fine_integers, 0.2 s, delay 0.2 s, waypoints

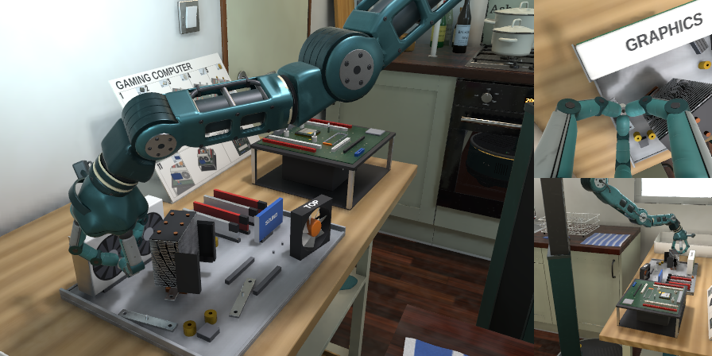R 644 172 87, 3 -22 -97, -99 -16 0, 8, tips 0 -12 136, 11 6 137, -10 6 136. Base. Camera 431 759 488, 0 -91 -41, -100 0 0
64429,17199,8682,22680,-19355,2552,751,0,-1180,13618,1106,639,13656,-1004,580,13581,0,0,0

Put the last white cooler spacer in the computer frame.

64379,17202,12250,22718,-19333,2518,0,0,-941,13397,558,290,13246,-511,284,13203,13,0,2
